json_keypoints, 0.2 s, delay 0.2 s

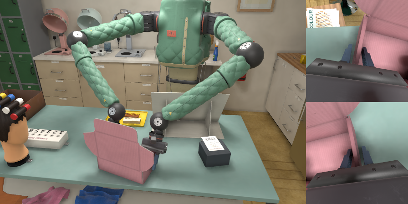R 897 -182 920, 49 -7 -87, -12 -99 1, 30. L 925 48 921, 50 -6 -86, -11 -99 1, 30. Base. Camera 1652 297 1638, -85 -27 -45, -30 95 0
{"right": {"points": [837.6, -173.5, 1024.1, 900.0, -157.1, 919.9, 894.0, -206.5, 920.4]}, "left": {"points": [865.0, 55.8, 1024.4, 922.2, 23.7, 920.8, 927.9, 73.1, 920.6]}, "base": [0.0, 0.0, 0.000]}

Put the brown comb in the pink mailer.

{"right": {"points": [839.1, -173.6, 1027.4, 901.4, -157.4, 923.1, 895.4, -206.7, 923.7]}, "left": {"points": [867.0, 56.0, 1031.8, 923.9, 23.9, 928.1, 929.6, 73.4, 927.9]}, "base": [-0.1, 0.0, 0.000]}
